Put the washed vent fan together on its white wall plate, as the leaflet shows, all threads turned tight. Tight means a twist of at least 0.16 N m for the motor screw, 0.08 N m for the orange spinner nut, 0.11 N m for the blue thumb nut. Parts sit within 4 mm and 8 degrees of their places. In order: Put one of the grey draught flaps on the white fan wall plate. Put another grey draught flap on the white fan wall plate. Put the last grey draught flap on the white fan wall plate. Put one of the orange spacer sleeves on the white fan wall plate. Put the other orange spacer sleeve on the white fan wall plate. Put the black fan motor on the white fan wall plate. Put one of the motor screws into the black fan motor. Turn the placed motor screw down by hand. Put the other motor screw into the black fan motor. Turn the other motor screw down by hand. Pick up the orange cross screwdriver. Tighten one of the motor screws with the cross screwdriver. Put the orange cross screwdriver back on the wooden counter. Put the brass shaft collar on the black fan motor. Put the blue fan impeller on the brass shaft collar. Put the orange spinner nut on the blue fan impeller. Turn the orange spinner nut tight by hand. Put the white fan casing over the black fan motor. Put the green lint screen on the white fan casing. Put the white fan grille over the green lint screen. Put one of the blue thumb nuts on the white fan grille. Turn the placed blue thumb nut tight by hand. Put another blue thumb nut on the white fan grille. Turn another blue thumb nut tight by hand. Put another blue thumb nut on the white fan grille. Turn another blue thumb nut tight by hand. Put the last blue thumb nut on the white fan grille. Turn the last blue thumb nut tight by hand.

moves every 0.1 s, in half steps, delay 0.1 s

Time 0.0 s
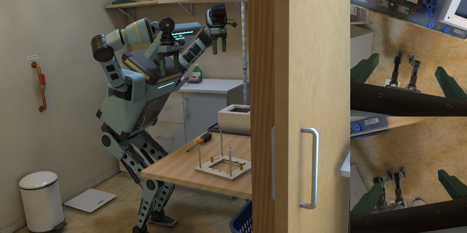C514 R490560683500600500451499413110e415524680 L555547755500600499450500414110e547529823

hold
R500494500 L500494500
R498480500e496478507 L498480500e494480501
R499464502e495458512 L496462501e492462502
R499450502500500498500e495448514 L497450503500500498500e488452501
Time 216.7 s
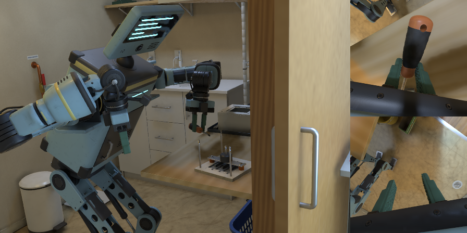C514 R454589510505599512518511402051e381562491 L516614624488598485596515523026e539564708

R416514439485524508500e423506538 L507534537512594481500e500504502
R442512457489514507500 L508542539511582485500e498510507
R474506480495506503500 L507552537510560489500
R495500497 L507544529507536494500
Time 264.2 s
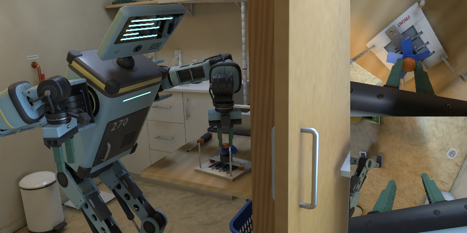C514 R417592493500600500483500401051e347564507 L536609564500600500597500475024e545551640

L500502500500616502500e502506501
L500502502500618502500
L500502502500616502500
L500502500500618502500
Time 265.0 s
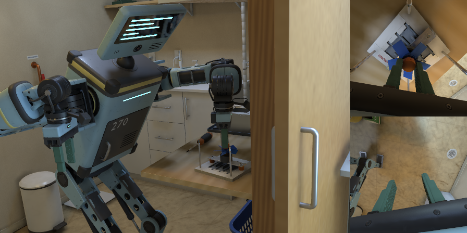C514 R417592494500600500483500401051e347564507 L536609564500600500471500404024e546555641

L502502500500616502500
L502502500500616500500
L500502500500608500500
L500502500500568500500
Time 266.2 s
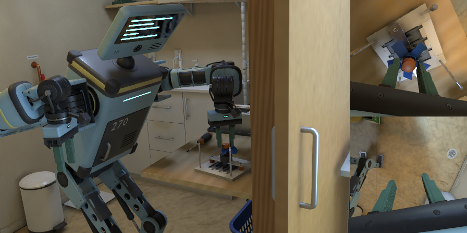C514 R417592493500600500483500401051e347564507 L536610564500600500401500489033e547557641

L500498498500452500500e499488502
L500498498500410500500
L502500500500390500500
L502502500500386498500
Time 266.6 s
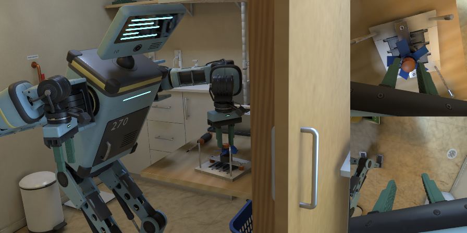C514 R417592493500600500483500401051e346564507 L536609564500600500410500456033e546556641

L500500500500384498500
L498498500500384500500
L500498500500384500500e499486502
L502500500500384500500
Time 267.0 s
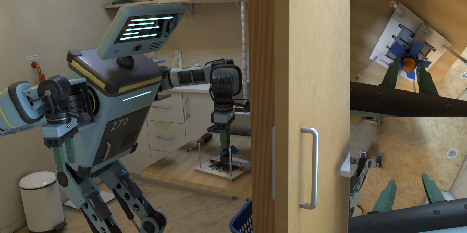C514 R417592493500600500483500401051e346564507 L536610564500600500474500404033e546555641

L500500500500384498500
L500502500500384500500
L500500500500384500500
Re500502500 L500500500500384500500e498486499
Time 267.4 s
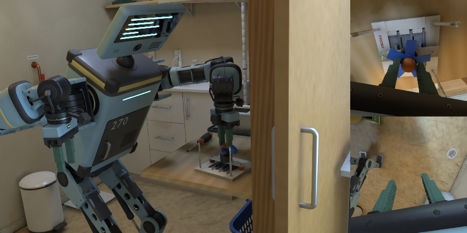C514 R417592493500600500483500401051e346564507 L536610564500600500565500424033e546553641

L500500500500384498500
L500500500500384498500
L500498500500384500500
L500500500500386500500
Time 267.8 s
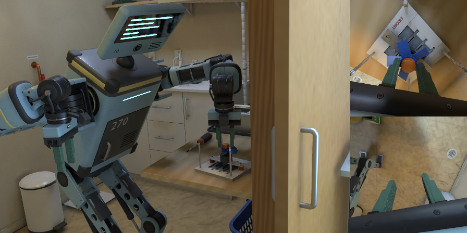C514 R417592493500600500483500401051e346564507 L536610564500600500600500499033e545550641

L500500500500384500500e495482497
L500500500502384500500
L500498500502384500500
L500500500500386498500
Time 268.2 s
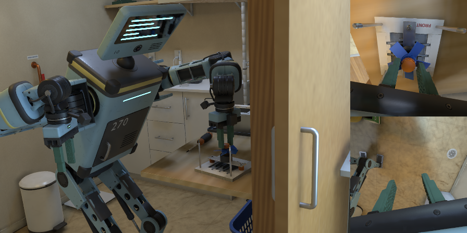C514 R417592493500600500483500401051e347564507 L536610564500600500574500567033e545547640

L500500500500386498500
L500500500500392500467
L500500500500432500500
L500500500500474500500
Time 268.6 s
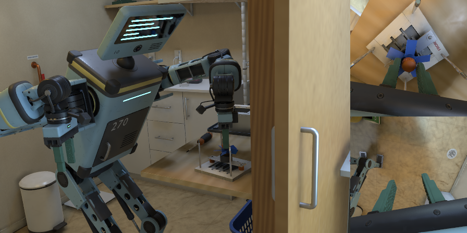C514 R417592493500600500483500401051e347564507 L536610564500600500493500600025e544545640

hold
L500500500500508500500
L500502500500548500500
L500502500500592500500e502508501
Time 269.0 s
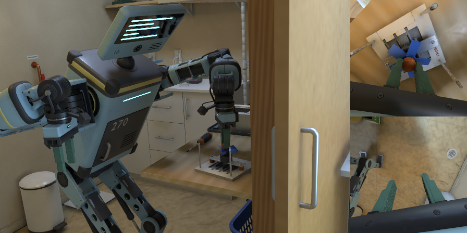C514 R417592493500600500483500401051e347564507 L536610564500600500491500600024e544545640

L500502500500612500500
L500502500500616500500
L500502500500616502500
L500502500500616502500
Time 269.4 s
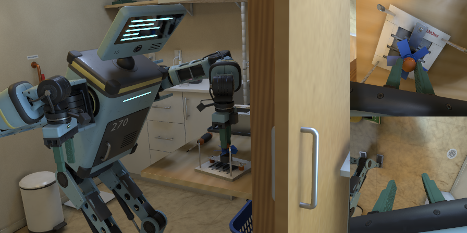C514 R417592493500600500483500401051e347565507 L536610564500600500569500573024e545548640

L500502500500616502500e502510501
L500502502500616502500
L500502502500616502500
L500502502500616502500
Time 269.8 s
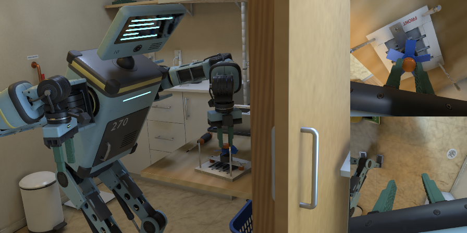C514 R417592493500600500483500401051e347564507 L536610564500600500600500506024e545550640

L500502502500614502500
L500502502500614502500
L500502502500614502500e501508498
L500502502500616502500
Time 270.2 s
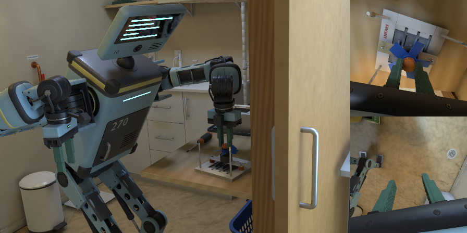C514 R417592493500600500483500401051e347564507 L536610564501600500570499428024e546553641

L502502501502616501500
L502502500502616501500
L502502500502614501500e499506496
L502502500500616500500
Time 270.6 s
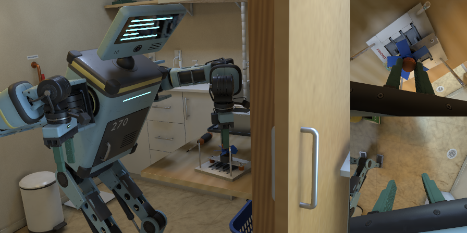C514 R417592493500600500483500401051e347565507 L536610564500600500482500402024e546555641

L502502500500618500500
L502502500500616500500
L502502500500614500500
L502502500500606500500e500500498
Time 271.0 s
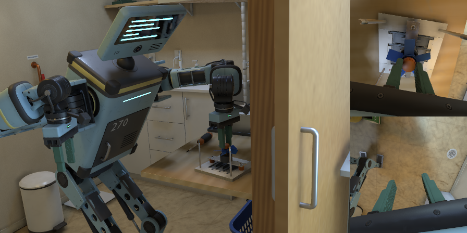C514 R417592493500600500483500401051e347565507 L536610564500600500413500450024e547557641

L501502498500568500500
hold
L500502498500504500500
hold
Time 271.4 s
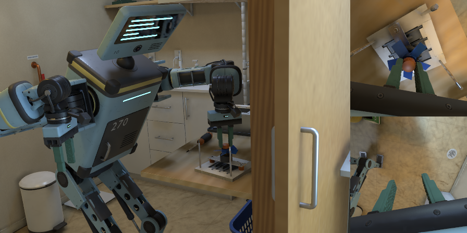C514 R417592494500600500483500401051e347564507 L536610564500600500401500489024e546557641

L500502498500500500510
L500502498500500500509
hold
hold
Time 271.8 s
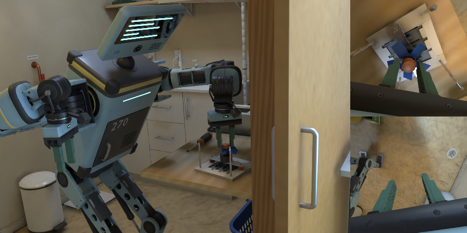C514 R417592493500600500483500401051e347564507 L536610564500600500401500489033e546557641

L500498500500492500500
L500498500500452500500
L500498500500408500500
L500500500500388500500
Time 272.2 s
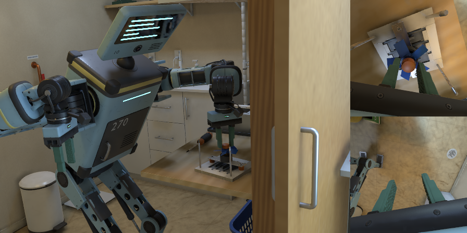C514 R417592493500600500483500401051e347564507 L536610564500600500406500466033e546557641

L500500500500386500500
L500500500500386498500e499486502
L500500500500384498500
L500500500500384500500
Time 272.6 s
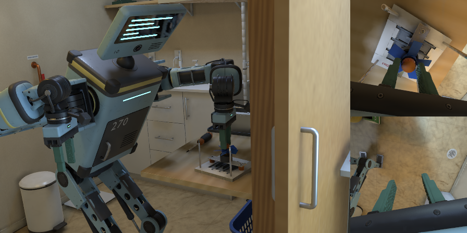C514 R417592493500600500483500401051e346564507 L536609564500600500473500404033e546554641

L500502500500382500500
L500500500500384500500
L500500500500386498500
Re500502500 L500500502500384498500e498486500
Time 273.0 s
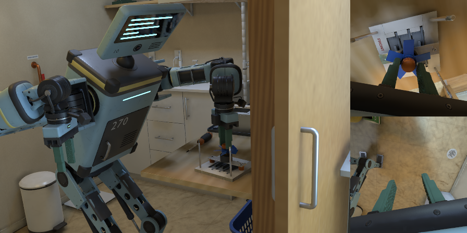C514 R417592493500600500483500401051e346564507 L536610564500600500556500417033e546554641

L500498500500384500500
L500498500500384500500
L500500500500384498500
Re498500500 L500500500500384498500e496484499
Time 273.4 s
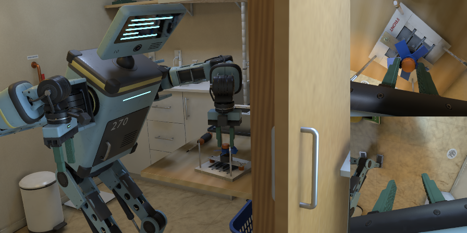C514 R417592493500600500483500401051e346564507 L536610564500600500597500477033e546552641

L500500500500384500500
L500500500500384500500
L500500500500384500500
L500500500500384498500
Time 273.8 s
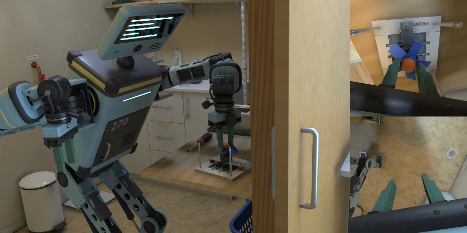C514 R417592493500600500483500401051e346564507 L536610564500600500574500567033e545548641

L500500500500384498500e495482497
L500500500500384500500
L500500500500392500467
L500500500500432500500
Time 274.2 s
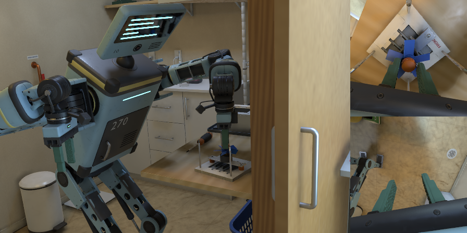C514 R417592493500600500483500401051e346563507 L536610564500600500500500600031e544545641

L500500500500476500500
hold
L500500500500508500500
L500500500500548500500
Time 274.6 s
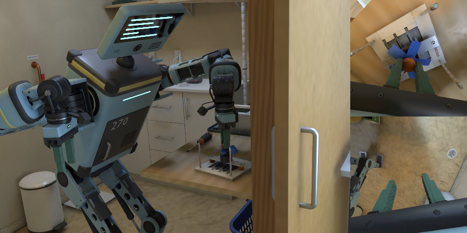C514 R417592493500600500483500401051e346563507 L536610564500600500489500599024e544545640

L500500500500590500500
L500500500500612500500e501508498
L500500500500616502500
L500500500500616502500
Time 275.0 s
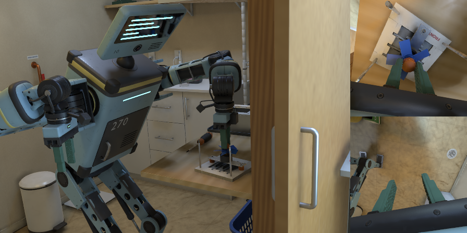C514 R417592493500600500483500401051e346564507 L536610564500600500561500580024e545547641

L500500500500616500500
L500500500500616500500
L500500500500616502500
L500500500500616502500
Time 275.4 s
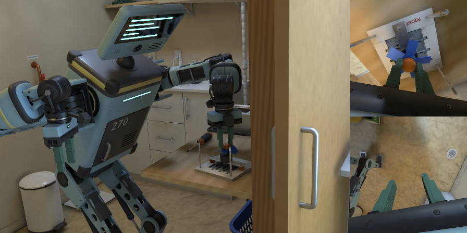C514 R417592493500600500483500401051e346564507 L536610564500600500600500506024e545551641

L500500500500616502500e501506504
L500502500500614502500
L500502500500616502500
L500502500500618502500
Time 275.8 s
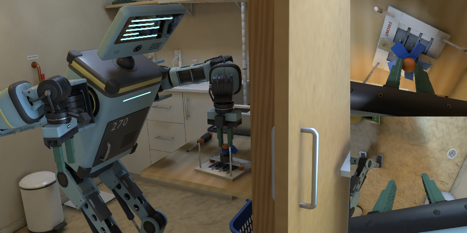C514 R417592493500600500483500401051e346564507 L536610564501600500570499429024e546553641

L500502500500616502500
L500502500500616502500
L500502500502616501500e500506500
L500502500502614501500
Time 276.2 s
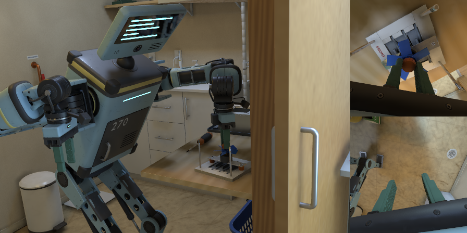C514 R417592493500600500483500401051e346564507 L536610564500600499492499400024e546555641

L500502500502616501500
L500502500500616502500
L500500500500616500500
L500500500500616500500e500500498
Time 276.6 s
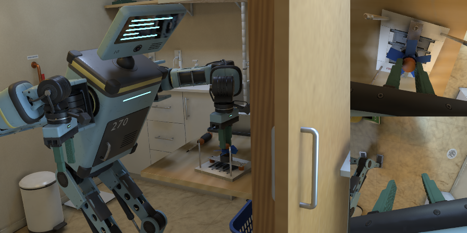C514 R417592493500600500483500401051e346564507 L536610564500600500426500433024e547556641

L500500500500608500500
L500500500500570500500
hold
hold
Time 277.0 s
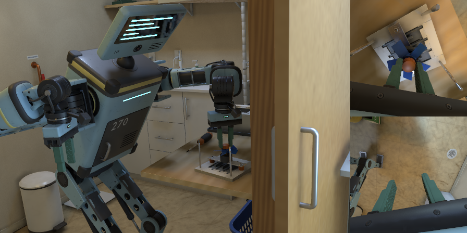C514 R417592493500600500483500401051e346564507 L536610564500600500401500489024e547557641

hold
L500500500500500500510
L500500500500500500509
hold
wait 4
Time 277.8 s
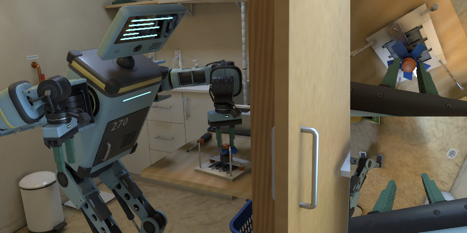C514 R417592493500600500483500401051e346564507 L536610564500600500401500489033e547557641

hold
L500500500500474500500
L500500500500430500500
L500500500500396500500
L500500500500386500500
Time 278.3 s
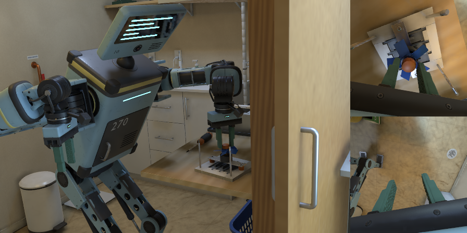C514 R417592493500600500483500401051e346564507 L536610564500600500410500457033e547557641

L500500500500384500500e498486500
Re501506498 L500500500500384500500
L500498498500384498500
L500502500502384500500
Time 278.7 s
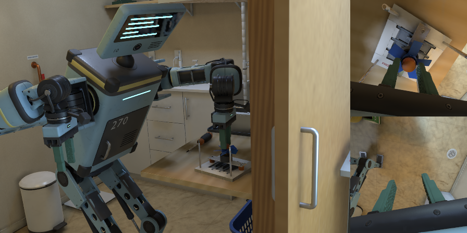C514 R417592493500600500483500401051e346564507 L536610564500600499464499407033e546555641

L502496500500384500500e498482500
L500502500500384500500
L500500500500384498500
L500500500500384498500
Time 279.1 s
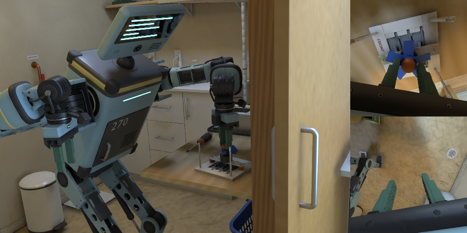C514 R417592493500600500483500401051e347565507 L536610564500600500556500417033e546553641

L500500500500384500500
L500500500500384500500
L500500500500384498500
L500500500500384498500e496482501
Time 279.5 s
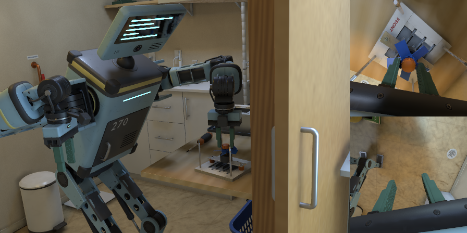C514 R417592493500600500483500401051e347565507 L536610564500600500599500488033e546551641

Re499494502 L500498500500384500500
L500498500500384500500
L500498500500384500500
L500504500502384500500
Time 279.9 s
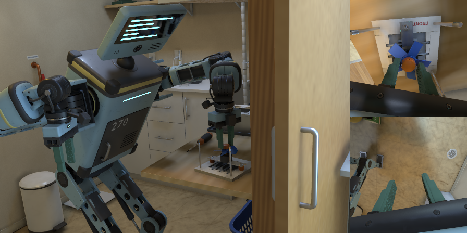C514 R417592493500600500483500401051e347564507 L536610564500600500574500567033e545547641

L500500500500384500500
L500500500500384498500
L500500500500410498467
L500500500500456500500
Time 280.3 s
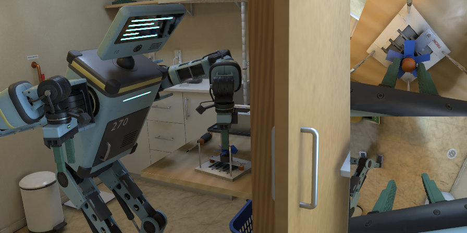C514 R417592493500600500483500401051e347564507 L536610564500600500500500600033e544545640

hold
hold
L500500500500526500500
L500500500500572500500
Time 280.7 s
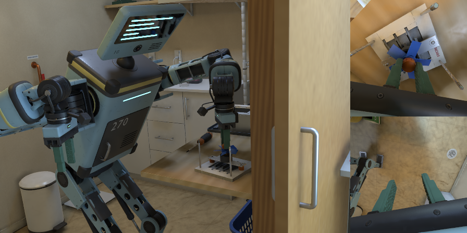C514 R417592493500600500483500401051e347564507 L536610564500600500489500599024e544545640

L500500500500608502500
L500500500500618502500e501508498
L500500500500618500500
L500500500500618500500
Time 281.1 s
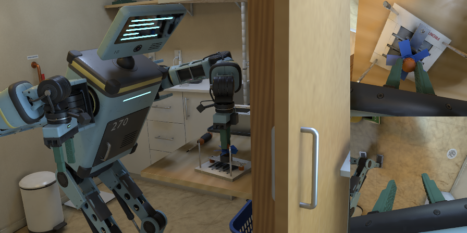C514 R417592493500600500483500401051e347564507 L536610564500600500554500584024e545547640

L500500500500620502500
L500500500500622502500
L500500500500620502500
L500500500500618502500
